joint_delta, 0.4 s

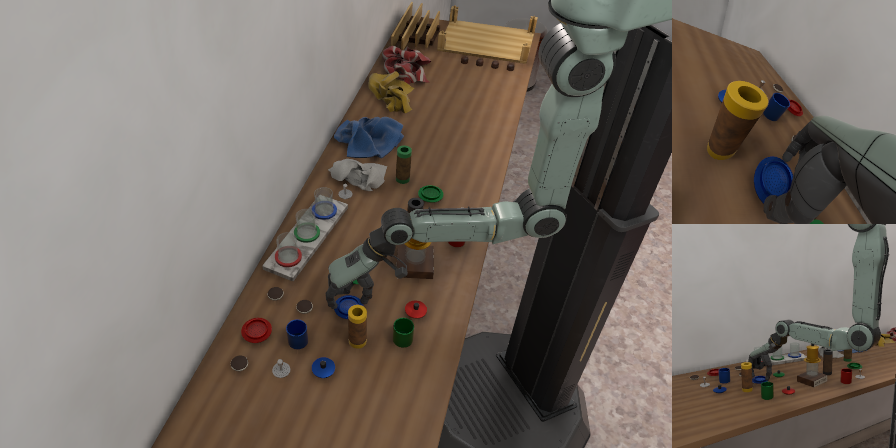R joints 18 -7 101 5 -57 -8, 517 -110 882, 0 0 -100, 98 -21 0, 38, tips 20 16 149, 20 95 150, 8 52 89, -13 49 79. Torso joints 822. Base. Camera 902 842 2180, -25 -67 -70, -93 38 -3

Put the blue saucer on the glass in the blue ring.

R500502480501519498497t499501500i499499500m500500500r500500501 B500500500
